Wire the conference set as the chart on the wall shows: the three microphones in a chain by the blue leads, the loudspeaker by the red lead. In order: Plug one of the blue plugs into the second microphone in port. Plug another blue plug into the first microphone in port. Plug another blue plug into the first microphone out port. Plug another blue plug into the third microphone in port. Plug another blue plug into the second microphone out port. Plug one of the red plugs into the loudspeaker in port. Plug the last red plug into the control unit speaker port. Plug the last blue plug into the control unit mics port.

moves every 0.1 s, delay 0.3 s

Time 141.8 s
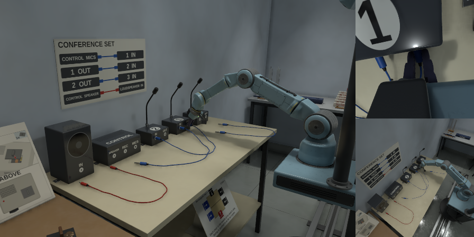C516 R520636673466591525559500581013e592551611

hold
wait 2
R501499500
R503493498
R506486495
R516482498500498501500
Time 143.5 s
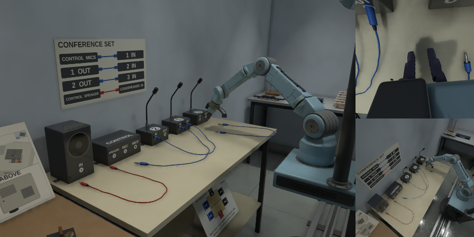C516 R551629683462590519543500590023e619538623

R543503520499492500500
R539503519499494500500
R534503516500495500500
R526502512
R518501508500498500500
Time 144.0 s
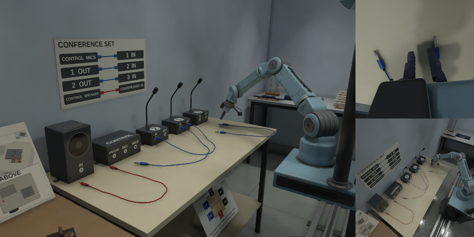C516 R575631693459591511527500596023e639540633

R508501504
hold
R500500500
hold
R500500500
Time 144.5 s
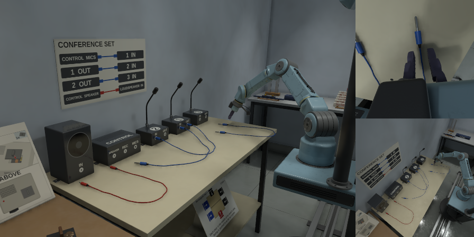C516 R588631699459591509521500598023e649542636

R497504501
R494509501500501500500
R490515502500502500500
R488518503500503500500
R489520503
R491517502
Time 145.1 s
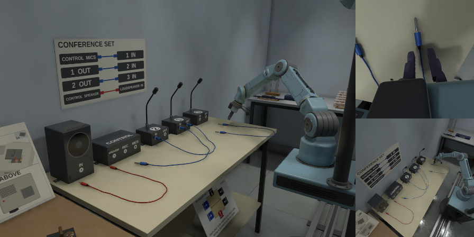C516 R586634700459591509522500598023e648544637

R494513501
R496508501
hold
R499501500
R500500500
